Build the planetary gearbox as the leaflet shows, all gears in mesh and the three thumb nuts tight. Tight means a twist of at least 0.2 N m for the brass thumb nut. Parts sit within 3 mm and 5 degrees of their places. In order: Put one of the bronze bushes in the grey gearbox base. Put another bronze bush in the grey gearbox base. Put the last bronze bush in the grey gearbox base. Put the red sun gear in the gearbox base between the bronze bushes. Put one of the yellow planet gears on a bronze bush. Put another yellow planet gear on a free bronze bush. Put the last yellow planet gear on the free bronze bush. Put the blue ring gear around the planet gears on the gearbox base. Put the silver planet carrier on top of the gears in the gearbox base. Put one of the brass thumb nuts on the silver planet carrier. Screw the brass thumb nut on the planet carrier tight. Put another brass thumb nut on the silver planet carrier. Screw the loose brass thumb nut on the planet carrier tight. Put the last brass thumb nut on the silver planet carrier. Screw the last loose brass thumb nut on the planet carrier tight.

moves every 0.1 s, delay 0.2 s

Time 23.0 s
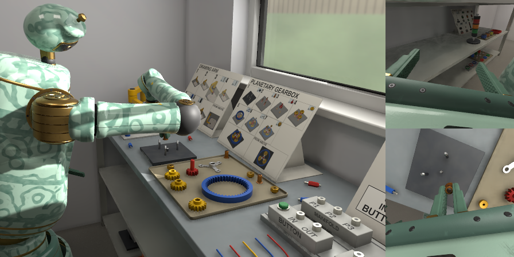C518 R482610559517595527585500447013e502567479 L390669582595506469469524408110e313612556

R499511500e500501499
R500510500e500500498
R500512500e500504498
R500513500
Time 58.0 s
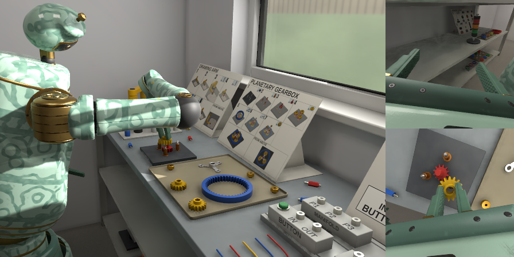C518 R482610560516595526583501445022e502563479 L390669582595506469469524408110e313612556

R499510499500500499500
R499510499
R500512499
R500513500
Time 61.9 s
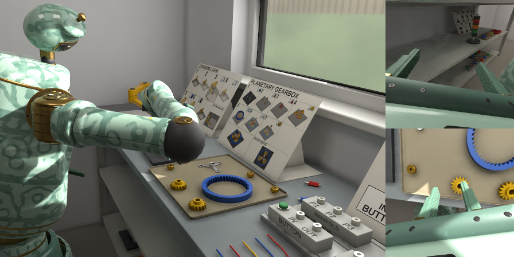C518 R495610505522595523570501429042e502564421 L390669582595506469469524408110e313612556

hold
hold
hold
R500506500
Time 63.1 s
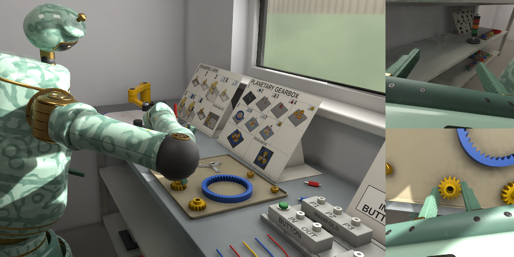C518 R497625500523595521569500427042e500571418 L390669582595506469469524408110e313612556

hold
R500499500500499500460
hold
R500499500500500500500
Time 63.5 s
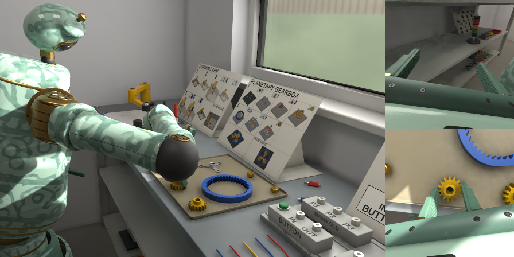C518 R497625500523595521569500427042e500571418 L390669582595506469469524408110e313612556

R499500500
R499495500
R499488500
R500476500
R500465500
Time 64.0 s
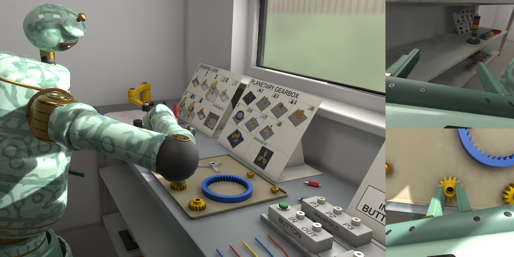C518 R497625500522595521569500428022e500571418 L390669582595506469469524408110e313612556

R500460506
R499463515
R499474521
R499487521
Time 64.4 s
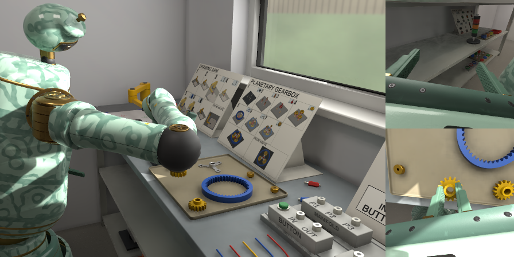C518 R497612501523595522569500428022e501565419 L390669582595506469469524408110e313612556

R499495515
hold
hold
hold
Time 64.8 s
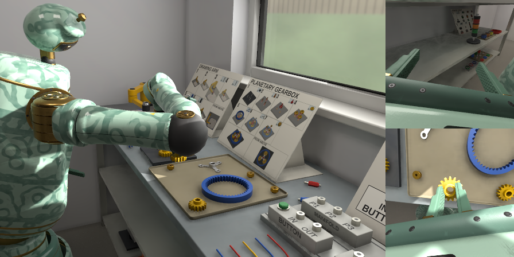C518 R497605509522595521569500428022e505561428 L390669582595506469469524408110e313612556

R500500500
hold
R500500500
R500500500
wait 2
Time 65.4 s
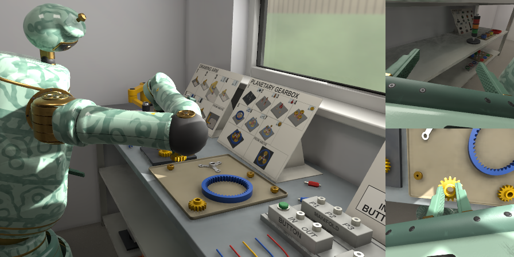C518 R497605509523595521569500428022e505561429 L390669582595506469469524408110e313612556

R499500510500501500500
R499500523500502500500
R498500539500503500500
R498499549501503500500
R497499555501504500500
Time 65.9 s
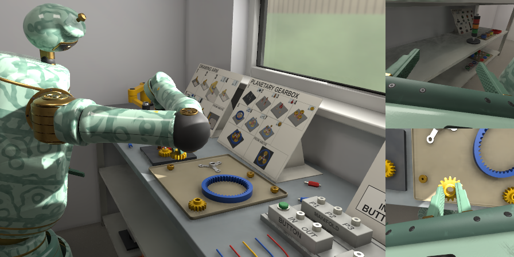C518 R497605516523595520567500426022e506561434 L390669582595506469469524408110e313612556

R497499558500504500500
R497499559500504500500
R497499558501504500500
R497499558502504499500
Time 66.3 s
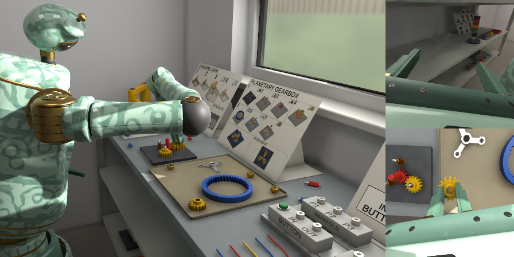C518 R495605539523596518563499423022e507560458 L390669582595506469469524408110e313612556

R497500558501504499500
R497501554501504500500
R498504548501504500500
R499510532
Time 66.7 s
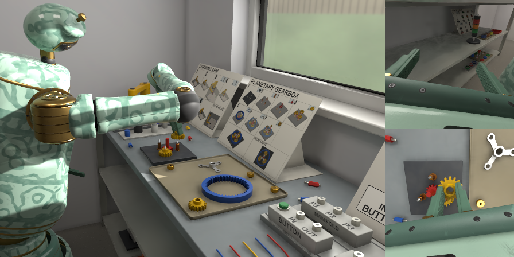C518 R494606560524595517559499419022e501559481 L390669582595506469469524408110e313612556

R499515516
R500512505
hold
hold
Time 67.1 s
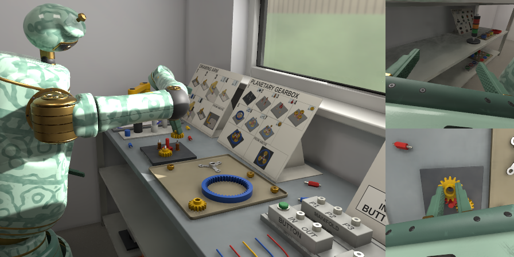C518 R493610574525595517556500417022e494561494 L390669582595506469469524408110e313612556

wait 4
R500499499
hold
hold
R499499500
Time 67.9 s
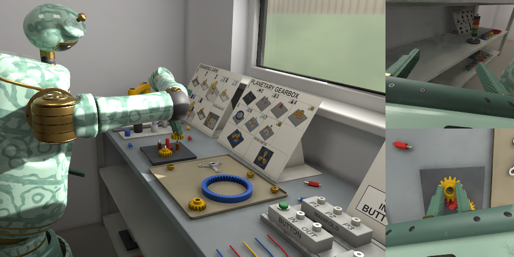C518 R493611574525595517556500417022e494562494 L390669582595506469469524408110e313612556

hold
R499501500
R499505500501500499500
R499509500e501501499
R499510499e501500500
R500510499e500501500
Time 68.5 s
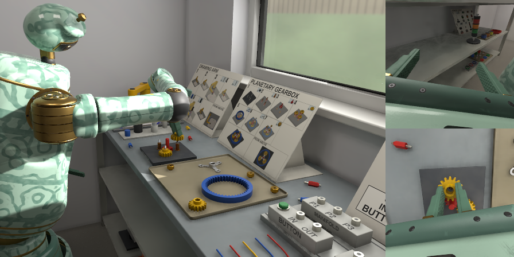C518 R493612574525595518556500417022e494563494 L390669582595506469469524408110e313612556

R500512499
R499513500
R499514500
R500512500
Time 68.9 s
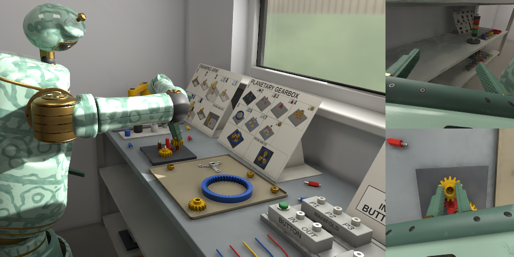C518 R493617574526595518556500417022e494564493 L390669582595506469469524408110e313612556

R500510499
R500507499
hold
hold
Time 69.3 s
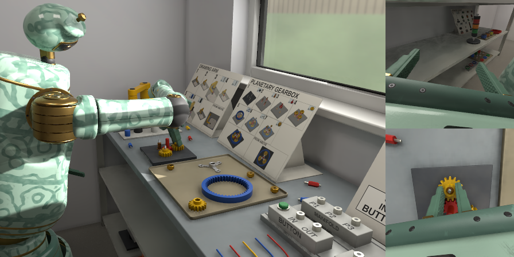C518 R493622574526595518556500417022e494567493 L390669582595506469469524408110e313612556

R499500500500501500515
R499499500500501500508
hold
hold
hold
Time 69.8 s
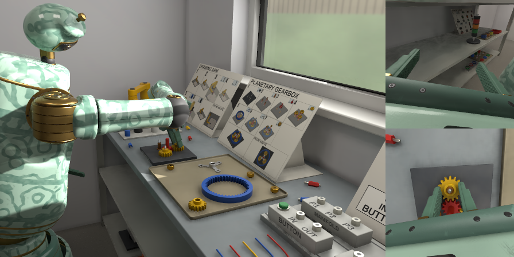C518 R493623574526595518556500417030e494567494 L390669582595506469469524408110e313612556

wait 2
R500489500
R500478499
R501466493
R502461484500500500511
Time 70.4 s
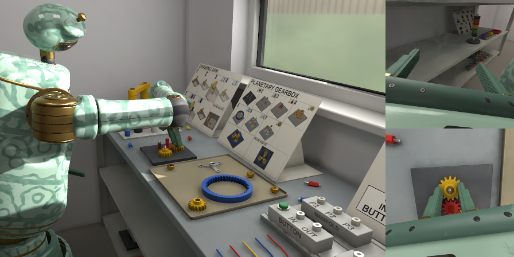C518 R493622574526595518556500417030e494566494 L390669582595506469469524408110e313612556

R505469469
R507484454499501500500
R509496446
R509501445499502501500
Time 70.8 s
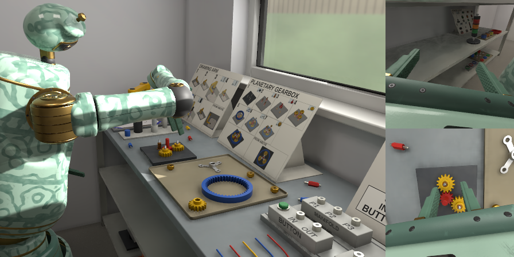C518 R494607568526595518556501417041e498558487 L390669582595506469469524408110e313612556

R508502444
R508502444499502500500
R508502444499502500500e507505447
R509502444
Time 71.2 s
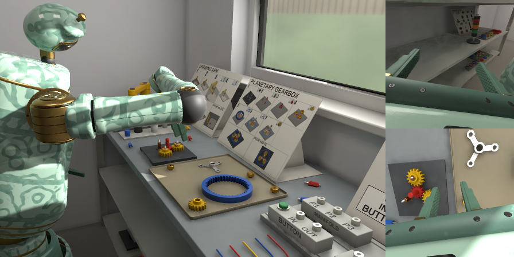C518 R498607546526595517554501416041e506557467 L390669582595506469469524408110e313612556

R509503444499501501500
R508502444499502501500
R508502445
R508502444499502500500
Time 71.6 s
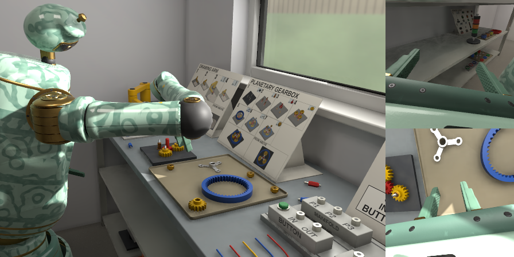C518 R502607523527595517552500415041e507559444 L390669582595506469469524408110e313612556

R508502444
R508502444499502500500
R508502444
R508503445499502500500
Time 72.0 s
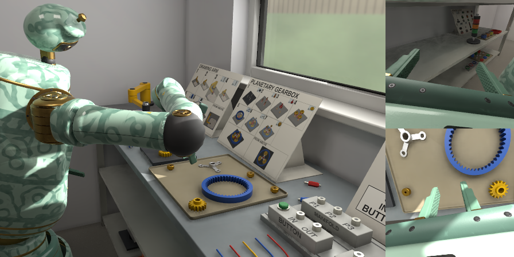C518 R505608503527595516550500414041e502560420 L390669582595506469469524408110e313612556

R507504450
R506507457499501501500
R504512472
R502516486499501500500
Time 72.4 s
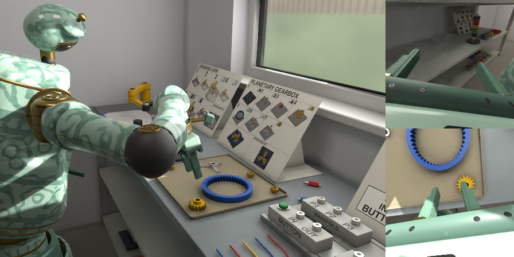C518 R509609478527595515548500413041e488561398 L390669582595506469469524408110e313612556

R501512496
R500504499
hold
hold
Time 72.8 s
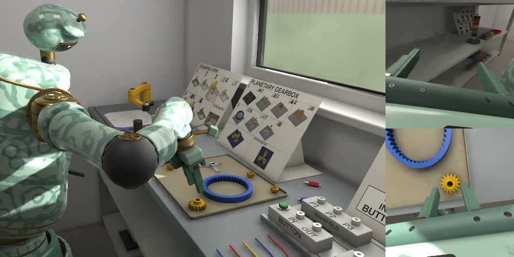C518 R511615470527595514548499412041e482562392 L390669582595506469469524408110e313612556

R501506501
R501514502
R501519502
R501520502
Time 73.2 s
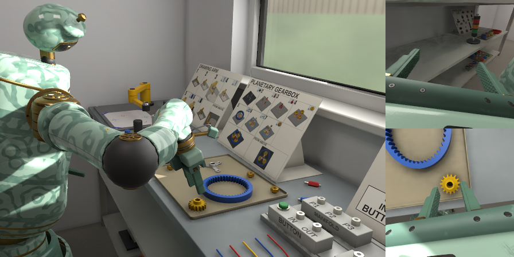C518 R511616471527595514548499412041e482562392 L390669582595506469469524408110e313612556

R502517502501500500500
R501513501
R501507500
hold
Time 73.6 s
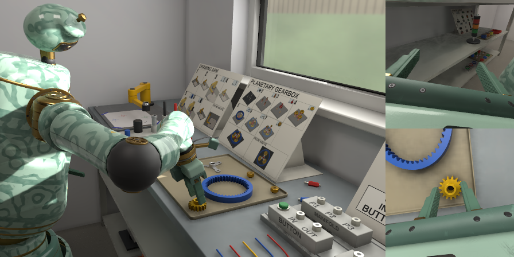C518 R512623471527595514548500412041e483564393 L390669582595506469469524408110e313612556

hold
hold
R499499500500500500460
hold
hold
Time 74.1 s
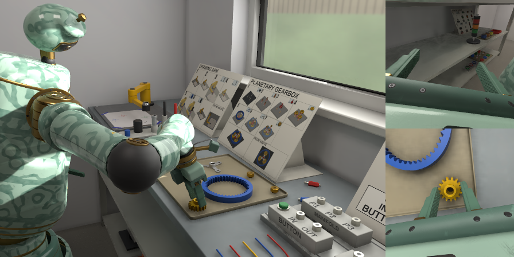C518 R512625472527595515548500412041e483565393 L390669582595506469469524408110e313612556

hold
R500495500
R500488500
R500477499
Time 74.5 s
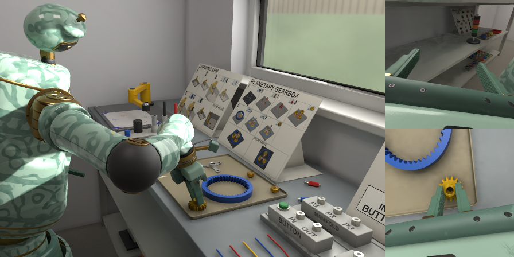C518 R512625472526595514548500412022e483565393 L390669582595506469469524408110e313612556

R500465500
R498460505
R495462515e513489511
R493473520e518490519
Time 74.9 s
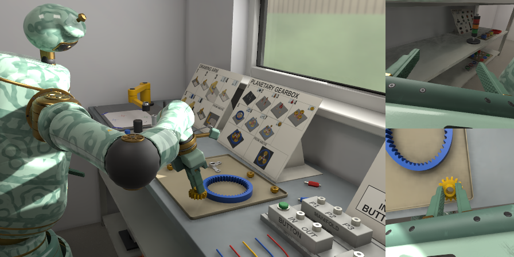C518 R512614472527595515548500412022e483563392 L390669582595506469469524408110e313612556

R494486520e517493518
R495496514
hold
R499500502
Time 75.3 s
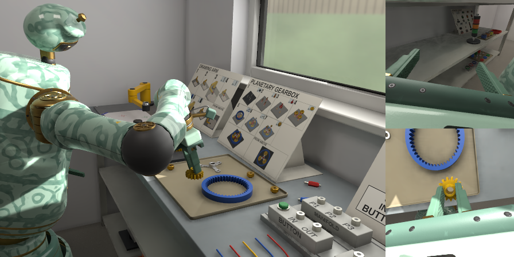C518 R509605479527595514548500412022e488559398 L390669582595506469469524408110e313612556

hold
hold
R496500510500498500500
R492500522500495500500
R488500537500492501500
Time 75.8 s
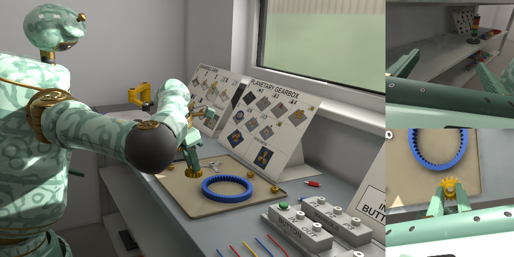C518 R509605480527595514548500412022e490559400 L390669582595506469469524408110e313612556

R485499548500490501500
R482499555500489501500
R481500556500489500500
R480500557500488500500
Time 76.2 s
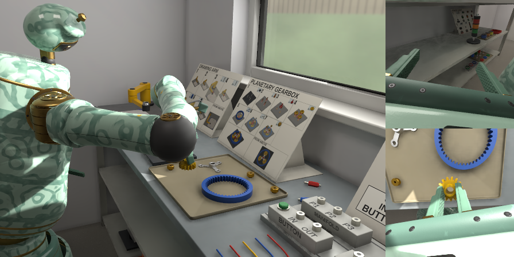C518 R503605497524596517558500419022e498558413 L390669582595506469469524408110e313612556

R480500557501488500500
R481499557501488501500
R481499556501489501500
R481499556501489500500
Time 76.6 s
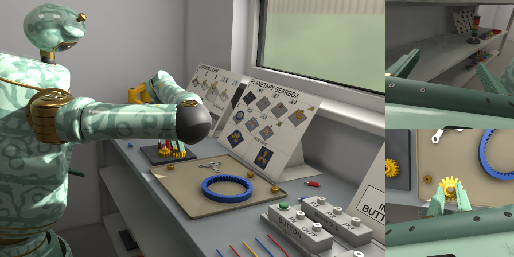C518 R495605520520596520571500429022e507558438 L390669582595506469469524408110e313612556

R481500556501488500500
R482499556501488500500
R482499556502488500500
R482499556502488499500
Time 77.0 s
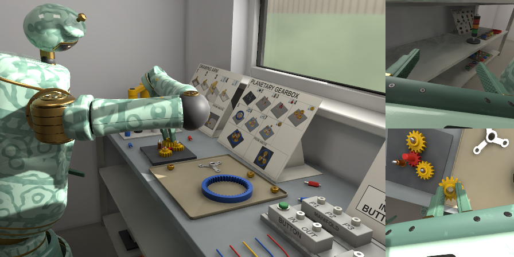C518 R488605540516596522580500440022e507558461 L390669582595506469469524408110e313612556

R481500556502488499500
R483500551502489499500
R486503543502491499500
R492509528502494499500
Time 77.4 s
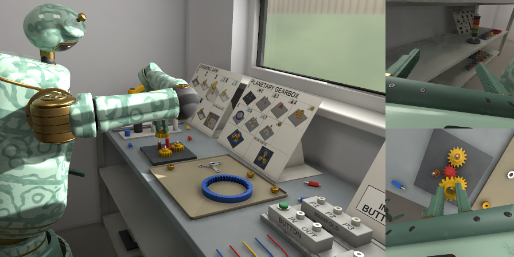C518 R478606566512596526590501456022e500558483 L390669582595506469469524408110e313612556

R496515515
R500511505
R500504501
hold
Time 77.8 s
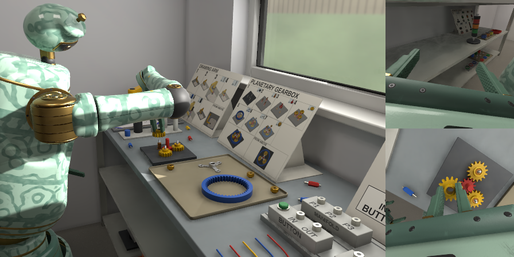C518 R475610577511595528593501463022e495560493 L390669582595506469469524408110e313612556

hold
R501504498499501500500
R501508498
R500510498
R500510499
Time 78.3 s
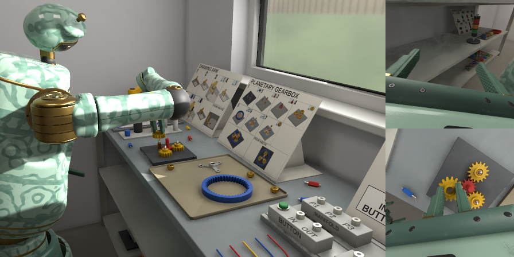C518 R475611577511595528593500462022e495561493 L390669582595506469469524408110e313612556

R500511499
R500513500
R499514499
R499514499
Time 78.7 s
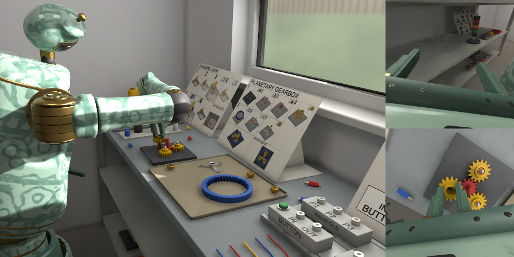C518 R475615576511595528593500462022e495564493 L390669582595506469469524408110e313612556

R499511499
R499509499
hold
hold
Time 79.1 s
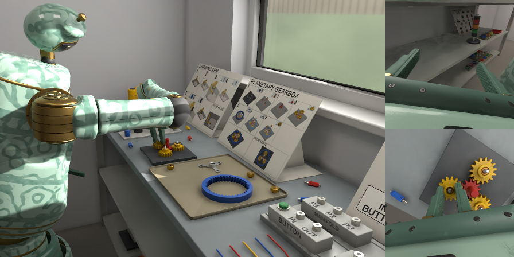C518 R475621576511595528592500462022e494567493 L390669582595506469469524408110e313612556

R499501499
hold
R499501499500501500514
R499500499500501500508
R499499499
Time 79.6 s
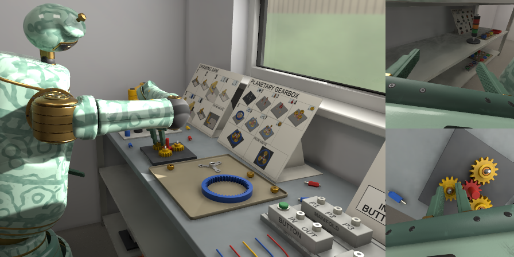C518 R475622576511595528592500462022e494568493 L390669582595506469469524408110e313612556

hold
hold
hold
hold
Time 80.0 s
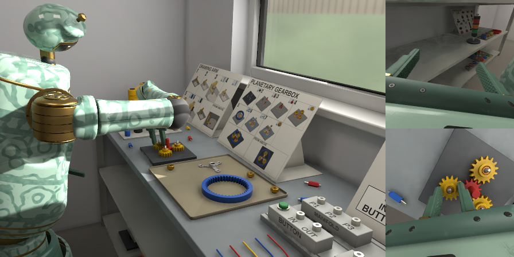C518 R475622576512595528592500461030e494568493 L390669582595506469469524408110e313612556

hold
R500489500
R501477499
R505465493
R511460485500500500504
R522471472500502500500
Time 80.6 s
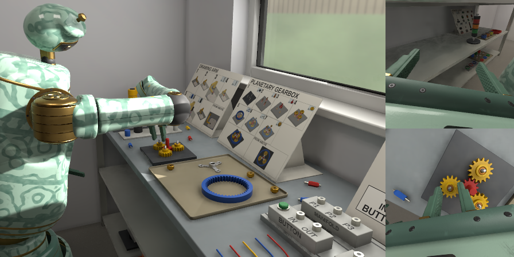C518 R475616576512595528592500461030e495565493 L390669582595506469469524408110e313612556

R530486460500504500500
R534497454499505500500
R535501453499504500500
R534502454500504500500
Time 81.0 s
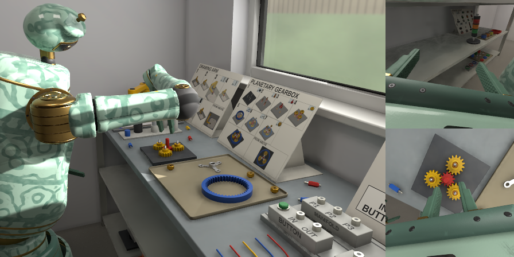C518 R485606563513595528591500458034e501558482 L390669582595506469469524408110e313612556

R535502453500504500500
R535502452499504500500
R535502452499504500500
R534502453500504500500
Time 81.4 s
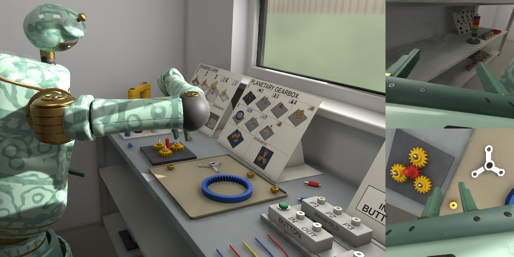C518 R500607544515595527588500453034e507558461 L390669582595506469469524408110e313612556

R534502454500504500500
R534502454500504500500
R534501453500504500500
R534501453499504500500
